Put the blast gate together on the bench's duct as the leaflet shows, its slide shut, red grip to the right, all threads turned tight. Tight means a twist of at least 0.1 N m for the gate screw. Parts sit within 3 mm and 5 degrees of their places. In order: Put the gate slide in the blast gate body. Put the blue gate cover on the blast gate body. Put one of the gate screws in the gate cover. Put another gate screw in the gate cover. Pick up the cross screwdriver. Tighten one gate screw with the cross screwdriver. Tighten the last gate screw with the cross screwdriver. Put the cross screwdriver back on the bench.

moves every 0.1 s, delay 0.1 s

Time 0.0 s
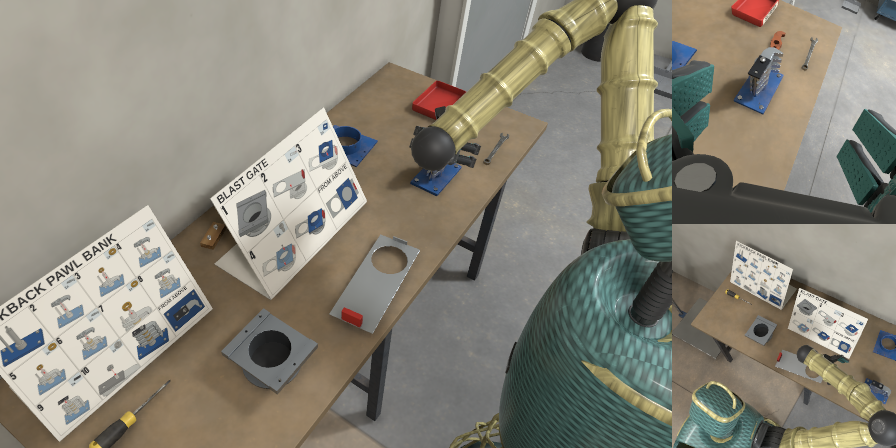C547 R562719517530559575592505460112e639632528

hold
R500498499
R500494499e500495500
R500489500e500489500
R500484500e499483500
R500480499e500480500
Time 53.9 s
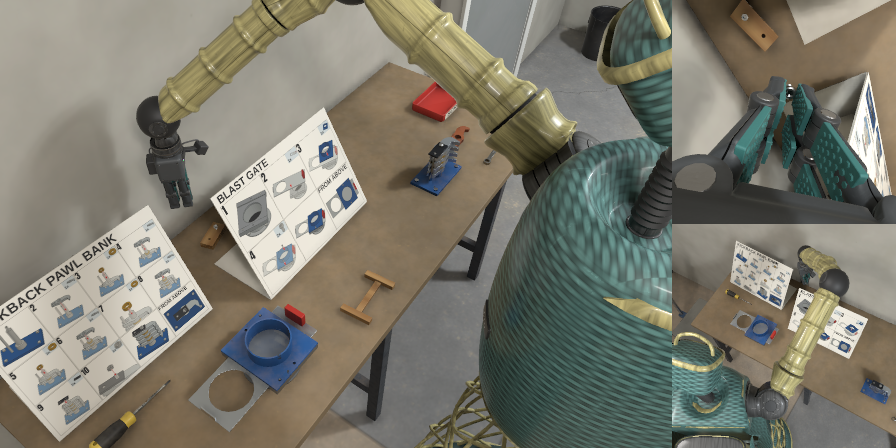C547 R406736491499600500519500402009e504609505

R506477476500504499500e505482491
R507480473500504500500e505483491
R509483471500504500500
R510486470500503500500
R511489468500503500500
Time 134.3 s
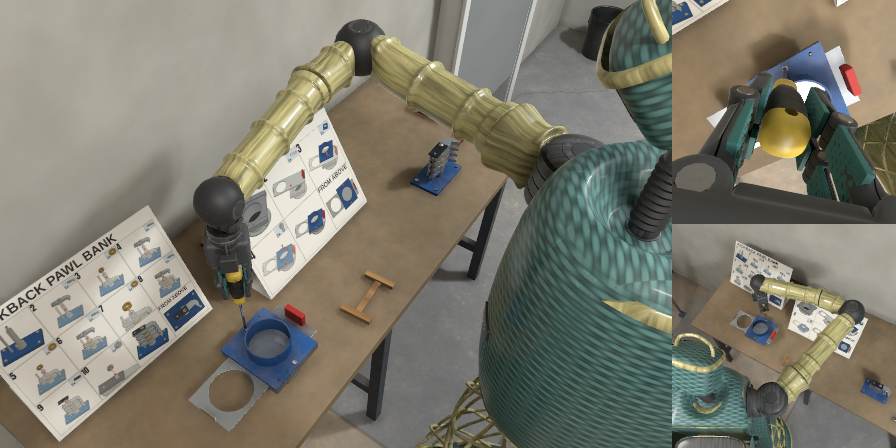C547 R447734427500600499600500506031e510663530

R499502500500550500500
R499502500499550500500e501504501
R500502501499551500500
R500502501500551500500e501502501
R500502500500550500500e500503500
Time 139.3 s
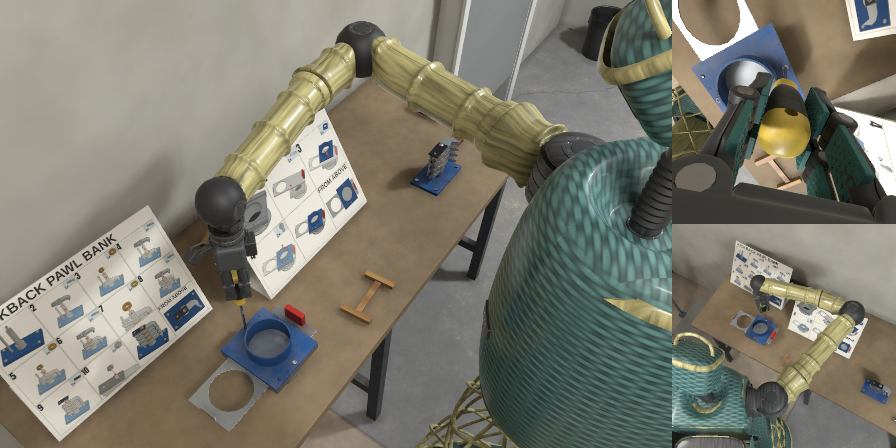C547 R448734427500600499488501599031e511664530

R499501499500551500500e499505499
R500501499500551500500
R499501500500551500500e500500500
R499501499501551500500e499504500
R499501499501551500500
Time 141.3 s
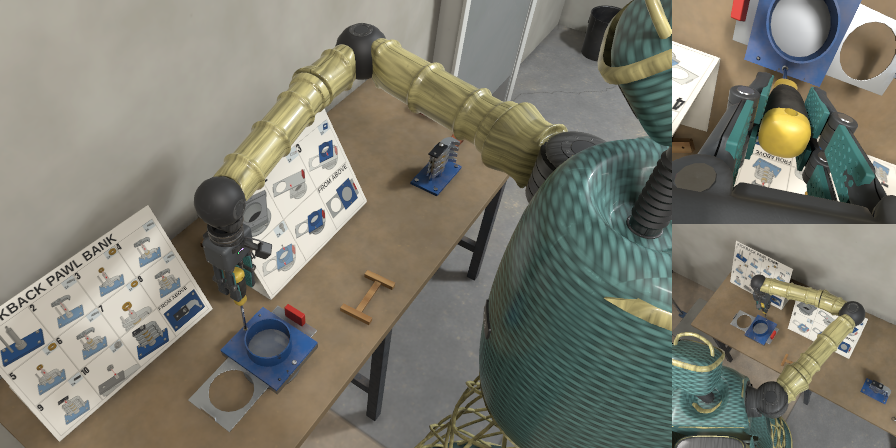C547 R447734428500600500439500421031e511666530

R501501500500549500500e500502499
R501499500500536500500
R500496500500514500500
R500493499500488500500e499498499
R500494499501466500500e498498498
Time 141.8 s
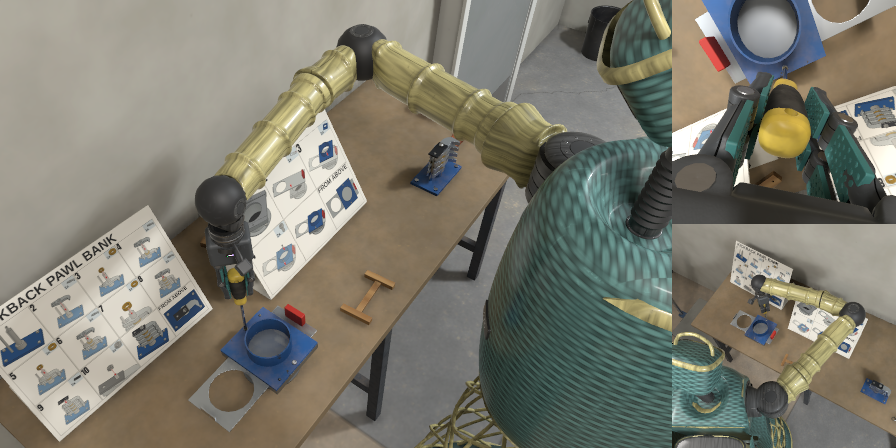C547 R447734428500600499403500478031e511666531

R499497499501454500500e498498498
R499498500500450500500e500499500
R499499500500450500500
R499499500500450500500e499499499
R500499499500450500500
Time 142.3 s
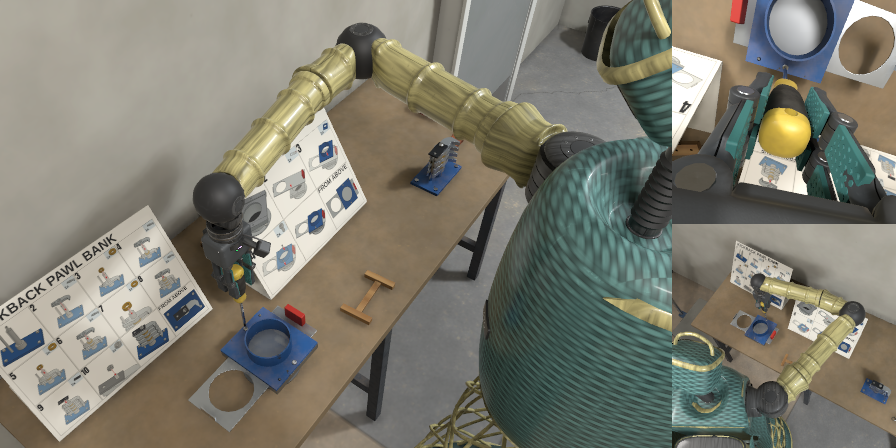C547 R447732428500600500450500413031e511665530

R500499498500451500500e499500499
R499499498500450500500e498501498
R500500499500450500500e500501500
R500499499500450500500
R500499499500450500500e499501499
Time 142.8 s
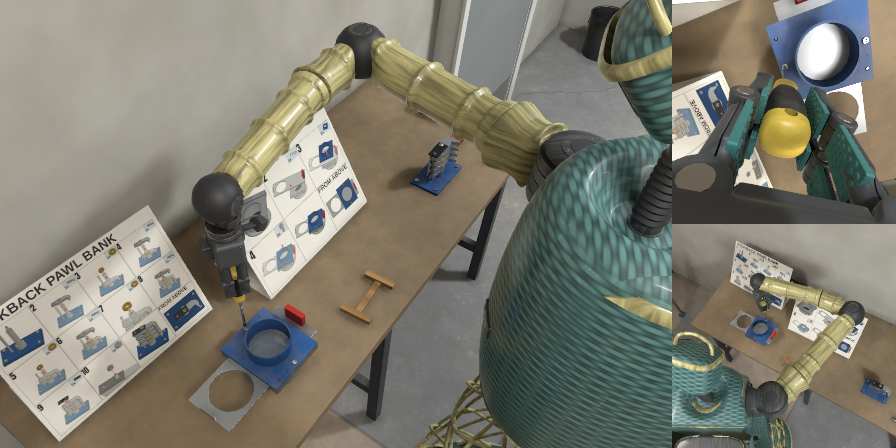C547 R447732428500600499542500409031e511665530

R500498498500450500500
R501500498500450500500e499501499
R501499499500450500500
R501500499500450500500e500500500
R501499499500450500500
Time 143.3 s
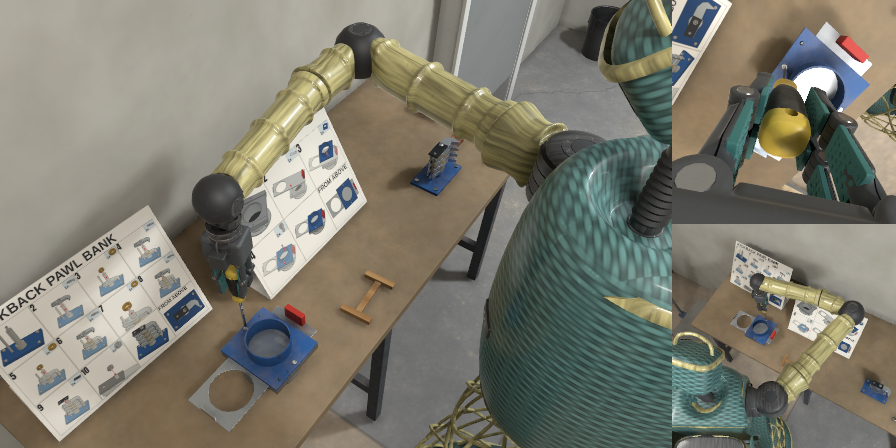C547 R447732427500600500599500483031e510664530

R501499499500450500500e500499500
R501498499500450500500e500502500
R502500499500450500500
R501500500500450500500e501499501
R501499500500450500500e501502501
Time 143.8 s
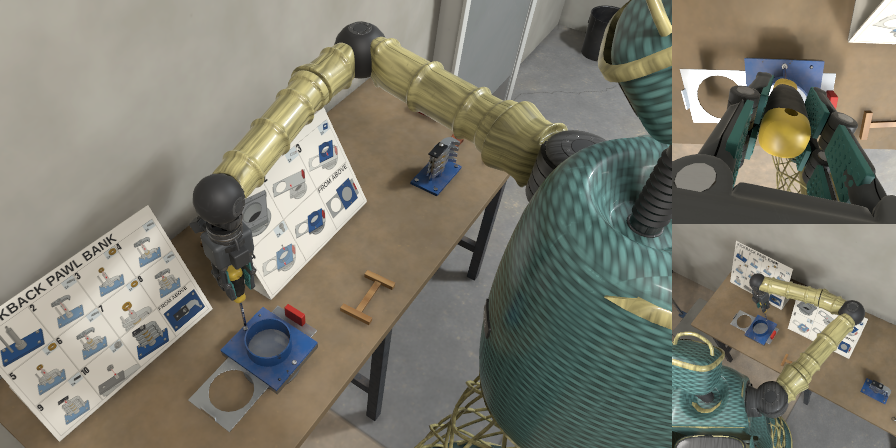C547 R447732427500600500570500571031e510664530

R501499500500450500500
R501499500500450500500e501498501
R501500500500450500500e501502501
R500499500500456500500
R500499500500475500500
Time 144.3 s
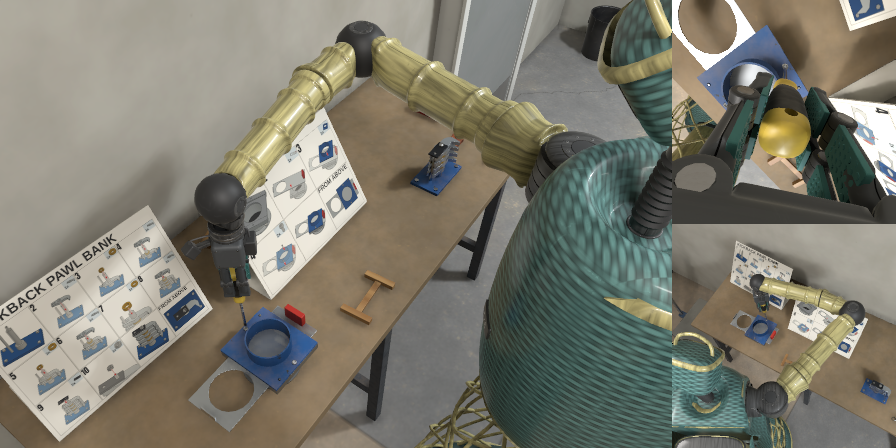C547 R448732427500600500482500598031e511664530

hold
hold
R500506500e500507500
R500511499500503500500
R500508499500521500500
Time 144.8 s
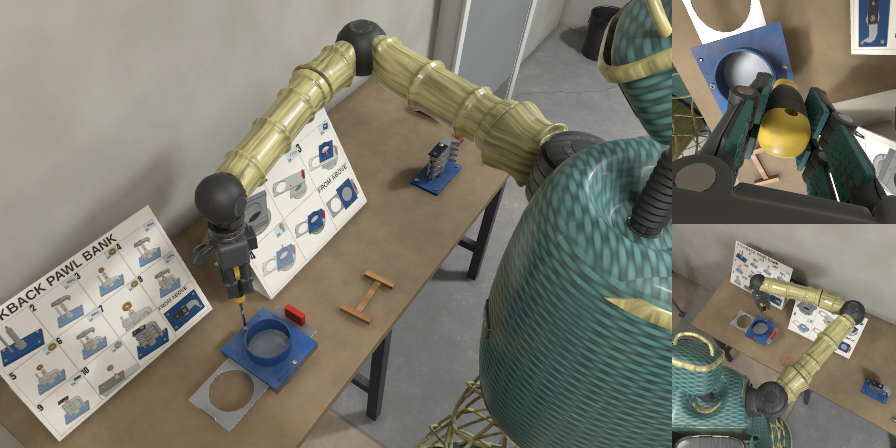C547 R448733427500600500461500592031e511664530

R500502499500541500500e499502499
R500502499500549500500
R499502499500550500500e499503500
R499502499500551499500
R499502499500551500500e499503500
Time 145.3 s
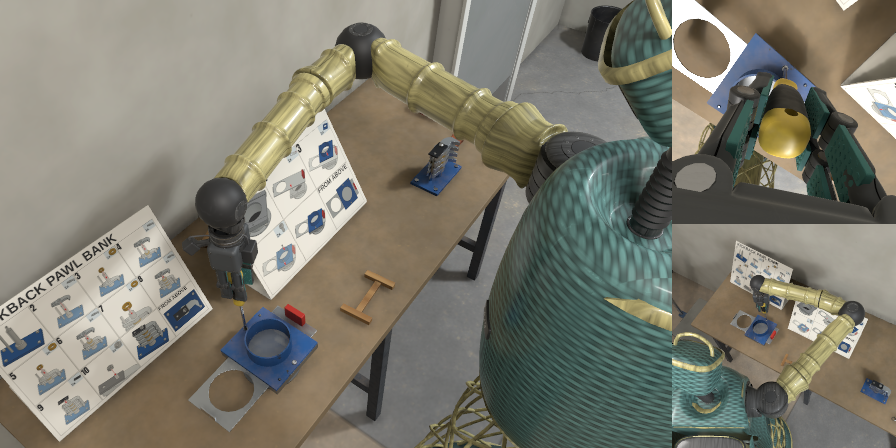C547 R448734427500600499530501595031e510665530

R500502499500551500500
R500502500500551500500e500503501
R500502500500551500500e500504500
R499502500500551499500e500504500
R499502500500551499500
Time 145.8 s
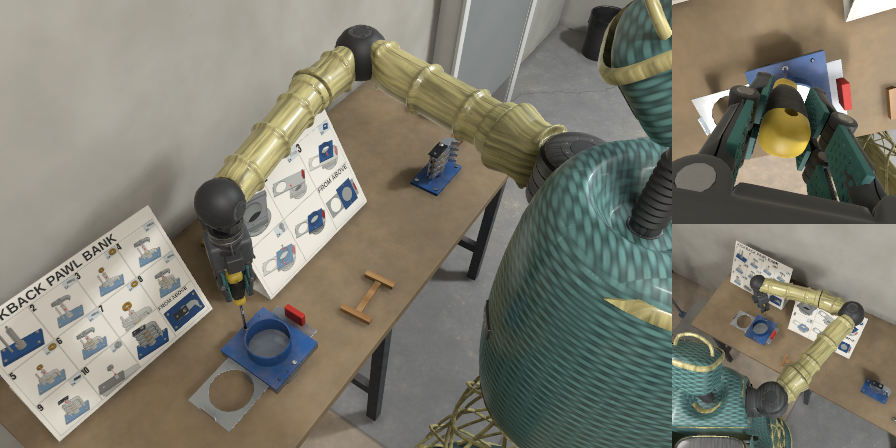C547 R447734427500600499592501538031e510666530

R500502500500551500500e499501500
R501502500500551500500e501505500
R500502501500551500500
R500502501500551499500e500501500
R500502500500550499500e500504500
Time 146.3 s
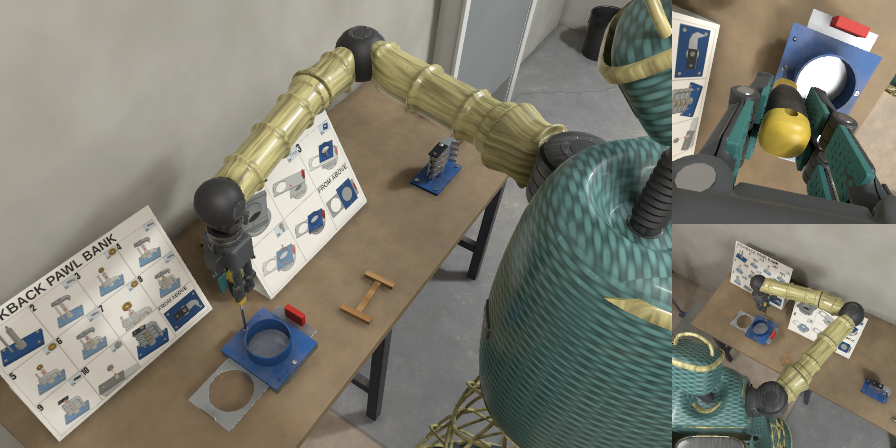C547 R447734428500600499578500437031e510666530

R501502500500551500500e501503501
R501502500500551500500
R501502501500551500500
R501502500500550500500
R501502500500551499500
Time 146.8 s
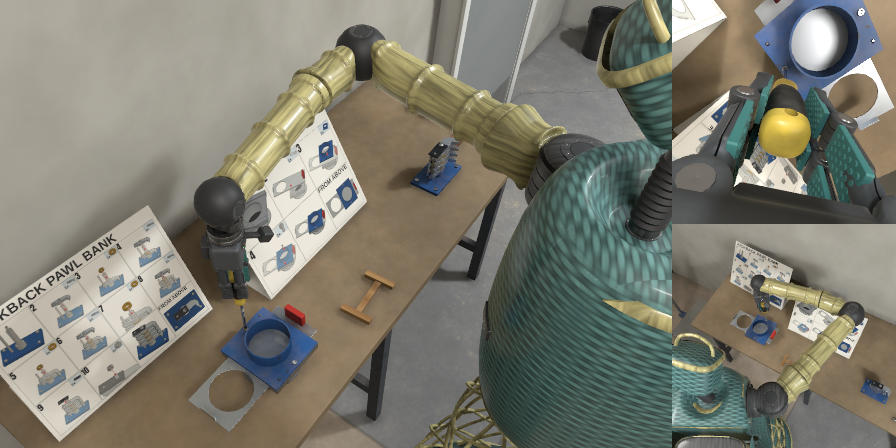C547 R447734428500600499493499400031e511666530

R501502500500551499500
R501502500500550500500
R502502500500550500500
R502502500500550500500
R501499499500534500500
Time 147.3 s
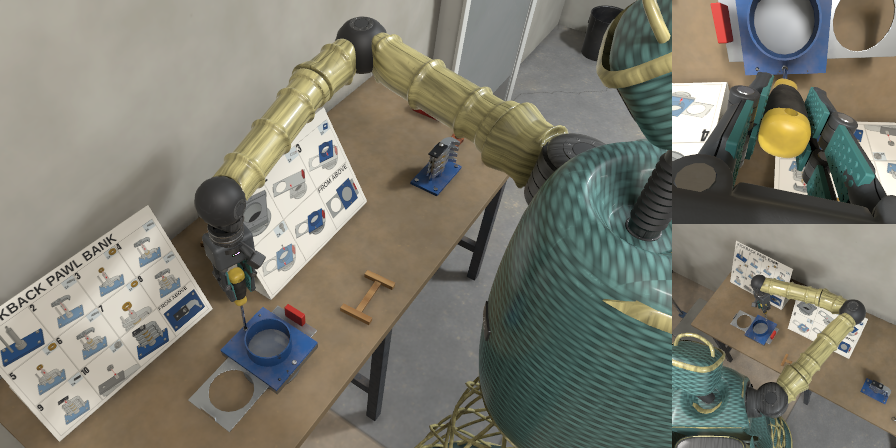C547 R447734428500600499414499449031e511661530

R500495499500509499500
R500494500500483499500
R500495500500463500500
R499497499500453501500
R499498499500450500500
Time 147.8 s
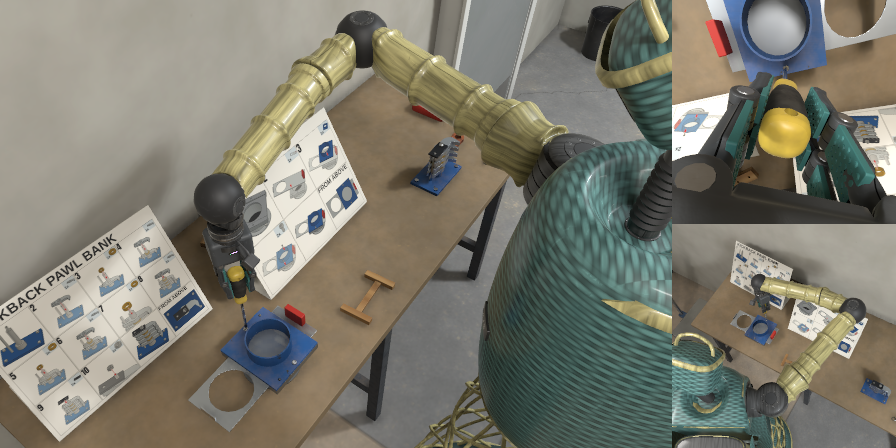C547 R448733428500600499414500450031e511658530

R499499499500450500500e501542504
R499499499500450500500e502546504
R499501502500446500500
R499500500500447500500e499503500
R500499497500449501500e498501499
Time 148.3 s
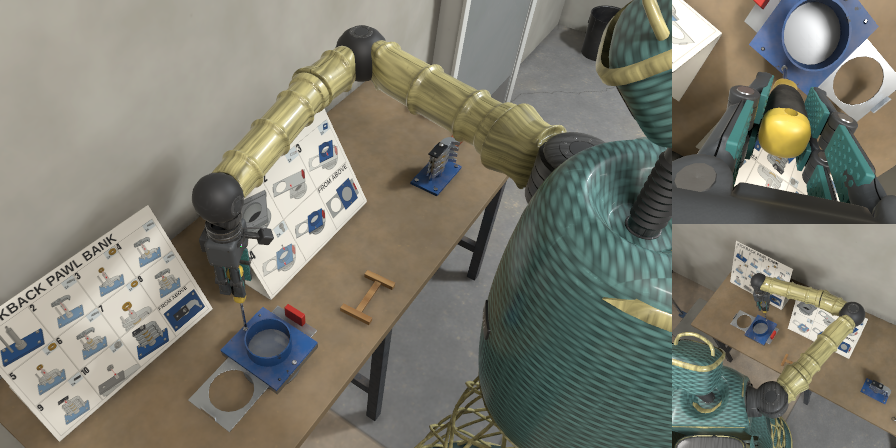C547 R447732428501600499491499400031e511666530

R500499497500450501500e499500498
R500499499500450500500e499500499
R500500500500450500500
R500500499500450500500e499499500
R501498498500450500500e499501499
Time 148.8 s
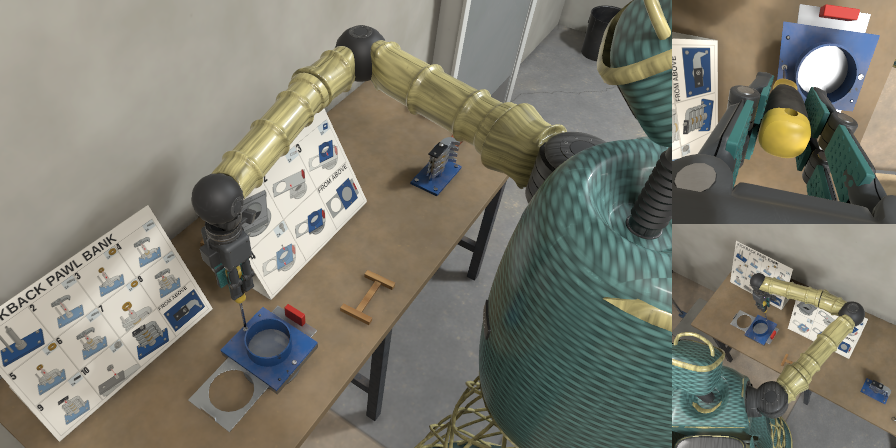C547 R447732428500600499577499436031e510666530

R501499498500450500500
R501500499500450500500e499499499
R501499499500450500500e500501500
R501499499500450500500e500501501
R501499499500450500500
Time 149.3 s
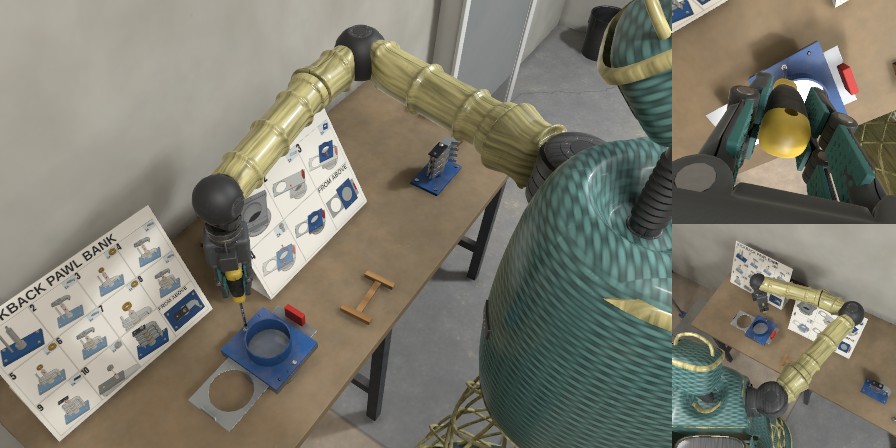C547 R447732427500600500596500527031e510666530

R502499499500450500500e501500502
R502499499500450500500
R501499500499450500500e502499502
R500499500499450500500e502500502
R501500501500450500500e501501501
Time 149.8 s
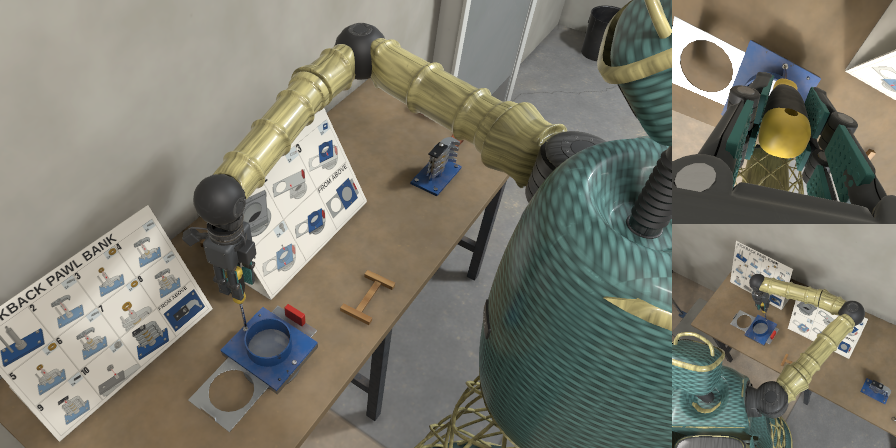C547 R448732427500600499533501594031e510665530

R501499501500450500500
R501499500500460500500e501499501
R500499500500480500500
hold
hold
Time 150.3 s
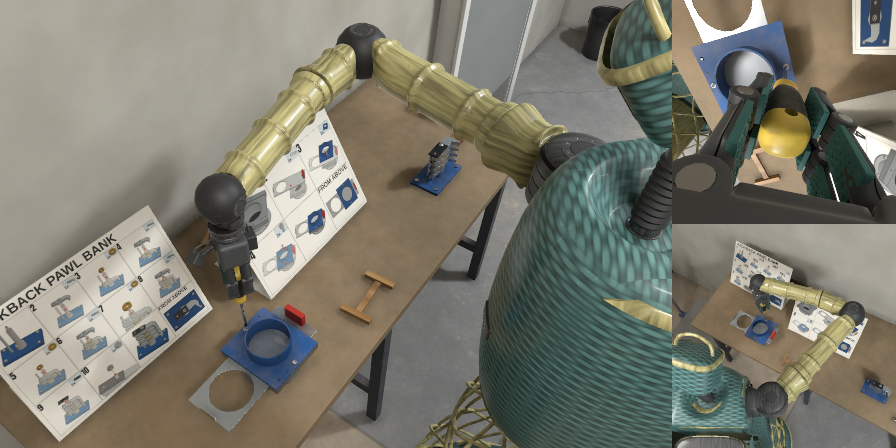C547 R448732427500600499460501592031e511665530

R501500499
hold
hold
R500500499
R501500498
hold
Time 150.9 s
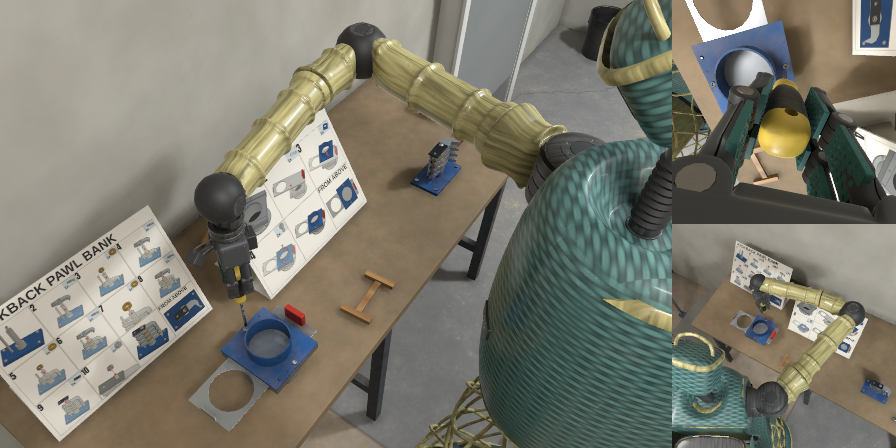C547 R448732427500600499460501591031e511665530

hold
R500499500
R500500500
R499505500
R499510500500502500500
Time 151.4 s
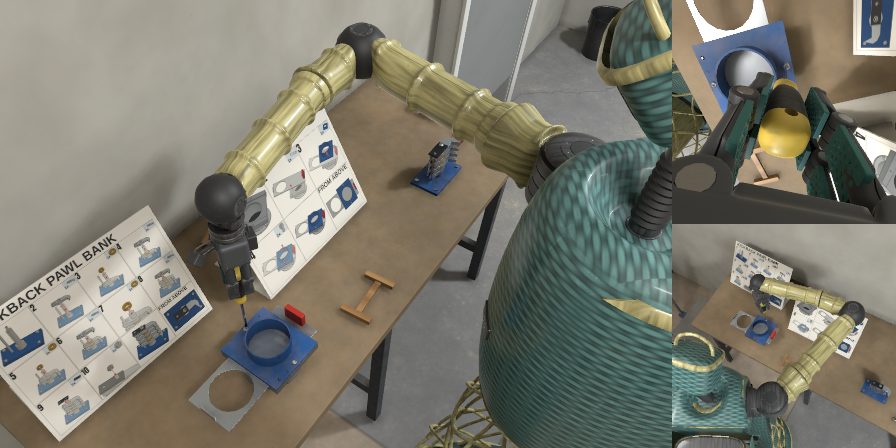C547 R448732427500600499460501592031e511665530

R499508499500518500500e499505500
R500503498500537500500e498503499
R500502498500547500500e499502499
R500502499500551500500
R500502499500552500500
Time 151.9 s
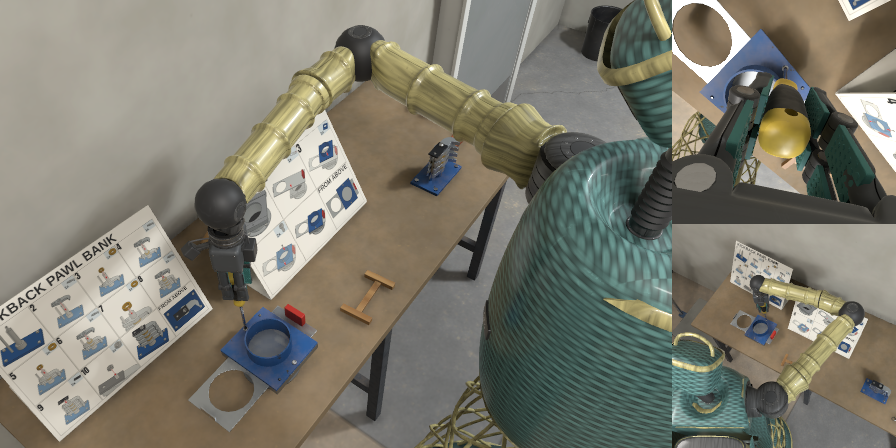C547 R448734427500600500515500599031e510666530

R500502499500552500500
R500502499500551500500
R500502499500551500500
R500502499500552499500
R499502500500552499500
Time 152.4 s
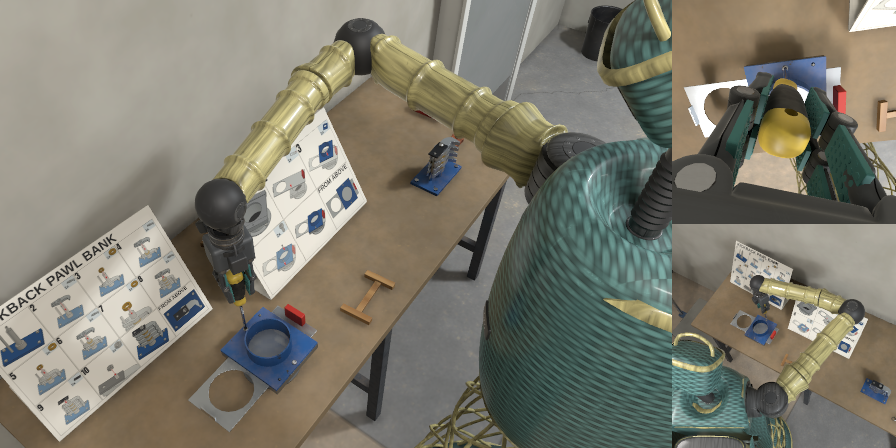C547 R447735427499600500591501542031e510662529

R500502500500551499500
R500502500500552500500
R501502500500552500500
R500502500500552499500
R500502500500551499500
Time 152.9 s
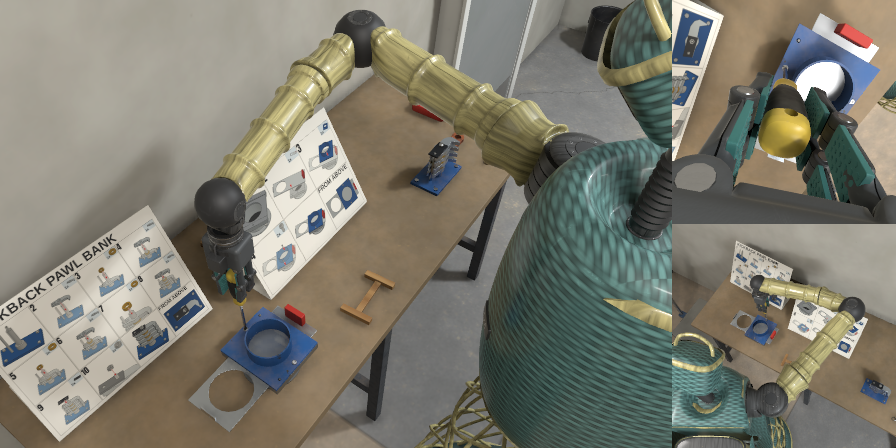C547 R447735427499600499585501448031e510657529

R501502500500551499500
R501502500500551499500
R501502500500552499500
R501502500500552499500
R501502500500552500500e504557509
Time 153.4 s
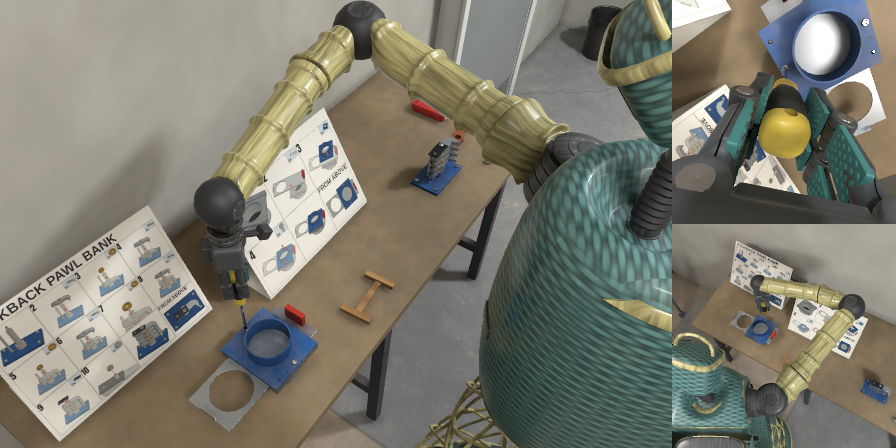C547 R447735428500600500504500400031e509652528

R502502500500551500500
R501502502499559500500
R501502502499558501500
R502502500500551501500
R502502499501549500500
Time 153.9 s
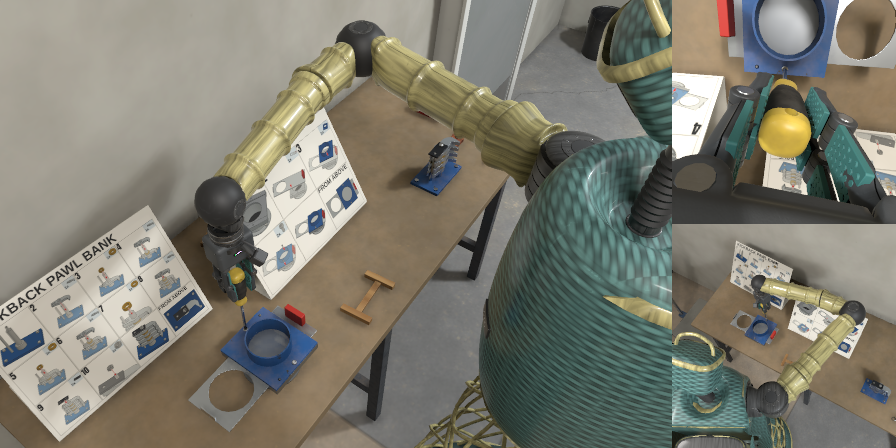C547 R448735428500600499420499440031e511664530

R501500499501538499500
R500496500500516499500
R500494500500491499500
R500494500500468500500
R500496499500454500500
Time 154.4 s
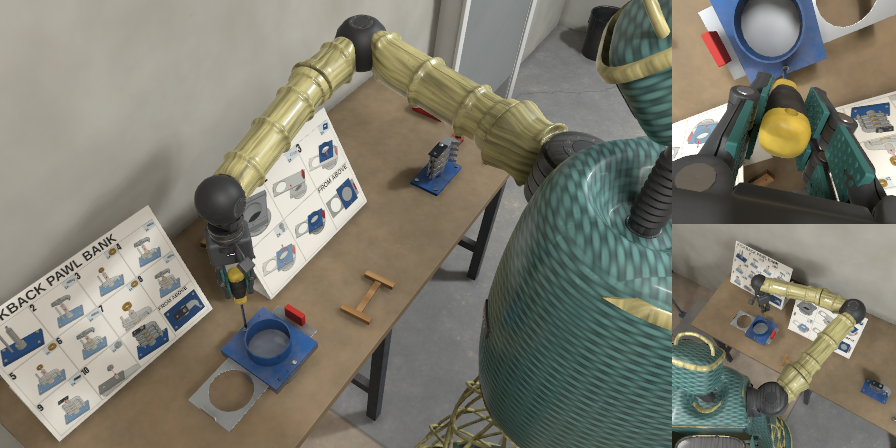C547 R448733428500600499406500465031e511660530

R499497499500451500500
R499499499500451500500
R499499499500450500500
R499499499500450500500
R500499498500450500500
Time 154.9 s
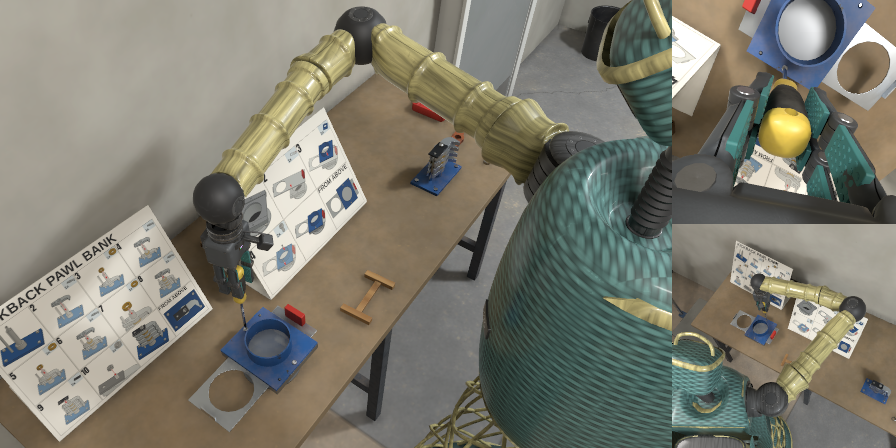C547 R447732428500600499474499404031e510656529

R500499498500450500500
R499499499500450500500
R500499499500450500500e502555506
R500499498500450500500
R500501501500444500500
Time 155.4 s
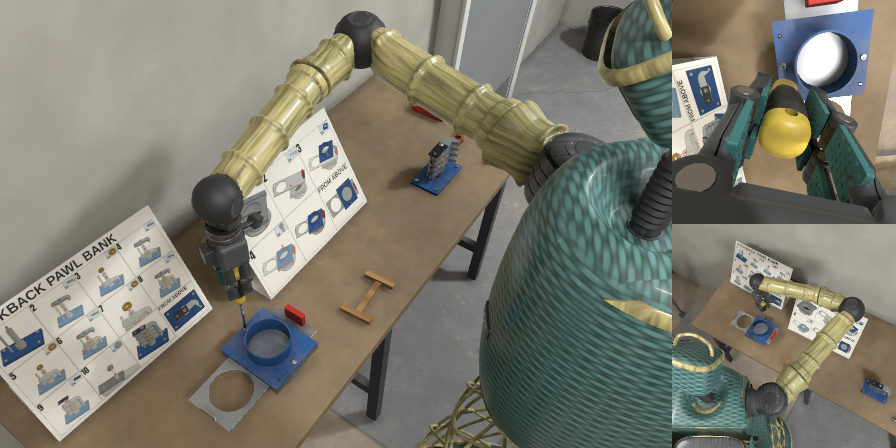C547 R447733427501600500559499419031e510658529

R500499500500445500500
R502499498500449500500
R502499497500450500500
R501499499500450500500
R501499500500450500500
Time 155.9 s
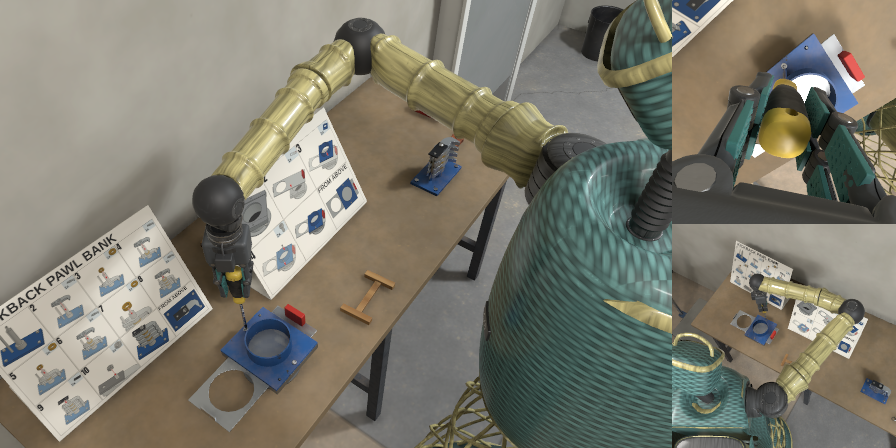C547 R447732427500600500600500508031e510662529

R501499499500449500500
R501499499500449500500
R501499499500450500500e502532504
R501499500500450500500e502535504
R501502502500449500500e501514502
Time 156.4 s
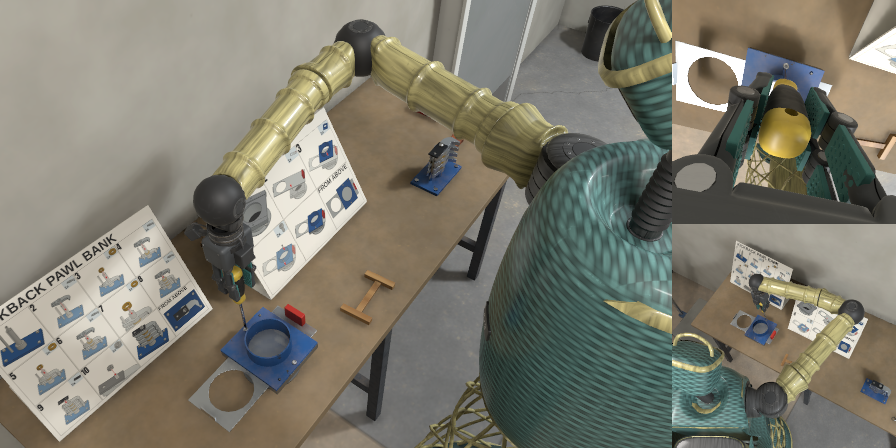C547 R448732426500600500551500586031e510663529

R501499501499450500500e501501500
R502499499500450499500e501501501
R501499499500455500500
R500500500500473500500
hold
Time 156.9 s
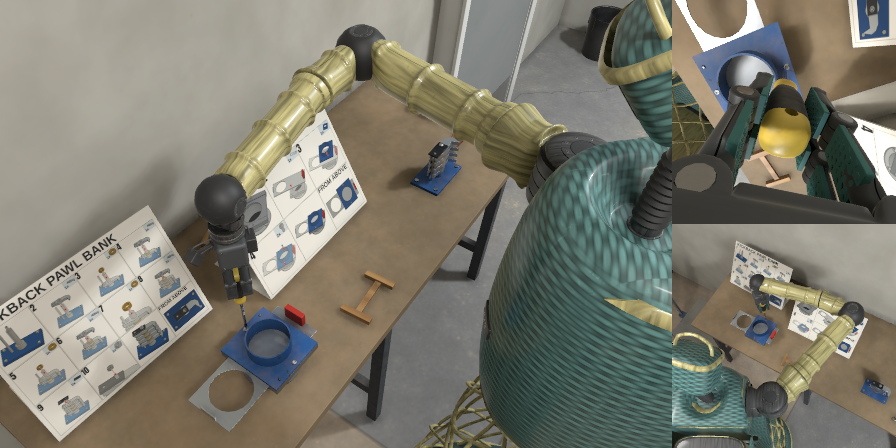C547 R448732427500600500465500594031e511666530

R500499500500499500500
hold
R500501499
R500506500
R499510500500505500500
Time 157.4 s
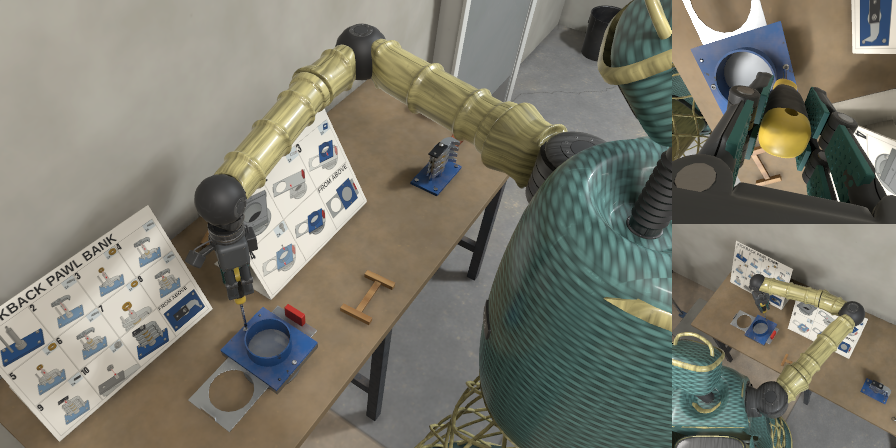C547 R448733427500600500462500592031e511666530

R499507500500523500500
R500503499500541500500
R500502499500549500500
R500502499500551500500
R500502499500551500500
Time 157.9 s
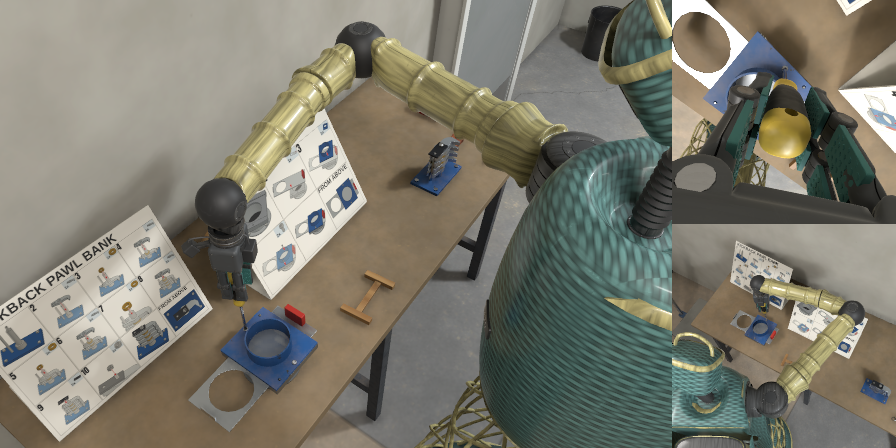C547 R448735427500600499523501597031e510664530

R500502499500551500500
R500502499500551499500
R499502499500551499500
R500502499500551499500
R500502500500551500500
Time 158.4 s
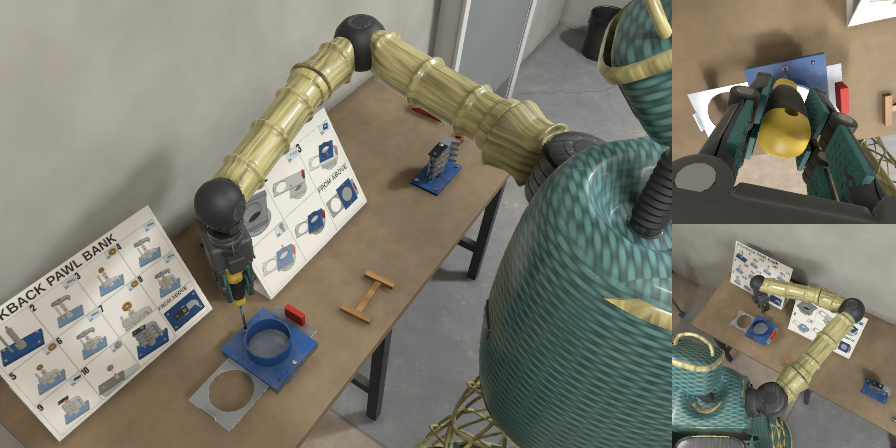C547 R447735427500600499593500535031e510660529

R500502500500550500500
R500502500500550499500
R500502500500551499500
R500502500500551499500
R500502500500551499500
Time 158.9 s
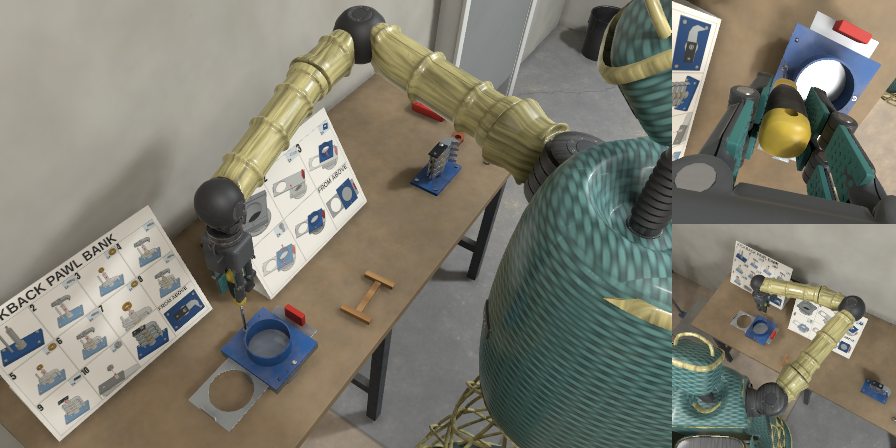C547 R447735427499600499582500443031e510655529

R500502500500551499500
R501502500500551499500
R501502500500551500500e504559509
R501502500500550500500
R500502502499558500500
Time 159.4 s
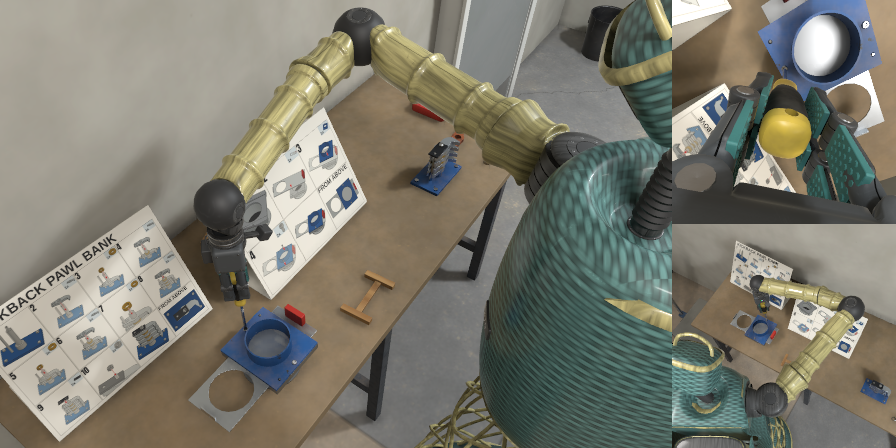C547 R447735427500600501508501400031e509656528

R500502502499558500500
R501502500500553500500
R502502499501551500500
R501502500501551500500
R501501501500549499500
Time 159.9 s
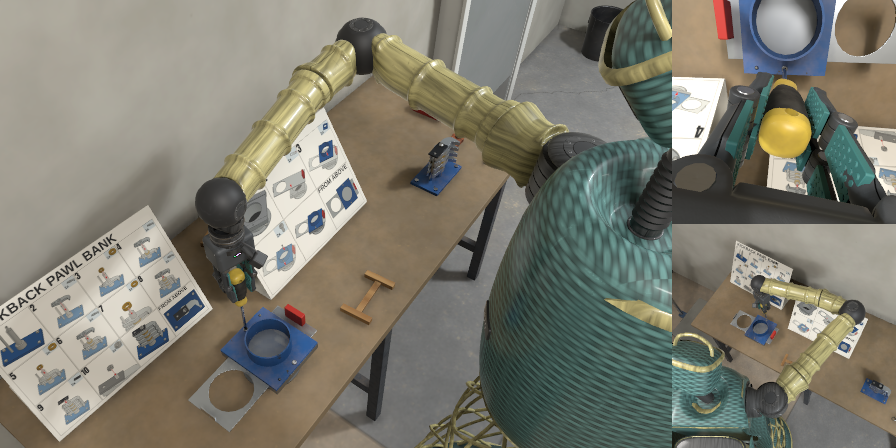C547 R447735428500600499423499436031e511662530

R501499501500531500500
R501495500501506500500
R500493499501481499500
R499495499501461499500
R499498499500452500500
